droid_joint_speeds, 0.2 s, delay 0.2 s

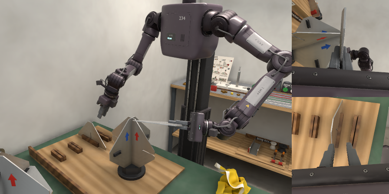R joints 18 16 -40 89 -3 -96 -73, 509 -144 179, 21 -35 -91, -92 -39 -6, 26. L joints -20 61 -28 92 17 49 -65, 434 262 260, 68 -73 6, -31 -21 93, 3. Torso joints 940. Base. Camera 1026 764 634, -63 -70 -33, -75 66 2

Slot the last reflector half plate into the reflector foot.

[0.49, -0.46, -0.54, -1.16, 0.20, 0.04, 0.48, 0.76, 0.41, -0.49, -0.03, -0.84, -0.29, 0.14, 0.37, 1.00, 0.000, 0.000, 0.000, 0.00]
